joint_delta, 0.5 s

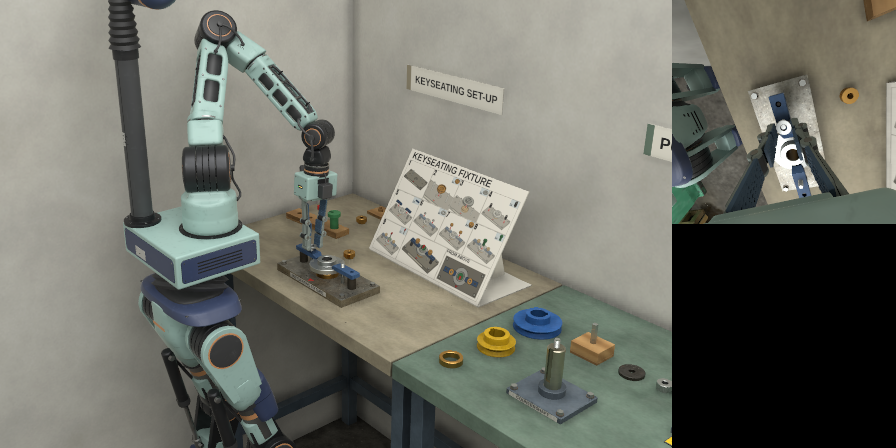R joints -59 42 -75 141 57 49 29, 307 -30 93, -8 0 -100, 100 1 -8, 25. Torso joints 426. Base. Camera -878 -1655 988, 56 73 -39, 79 -62 -1

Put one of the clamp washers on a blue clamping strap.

R517506524502519488486490
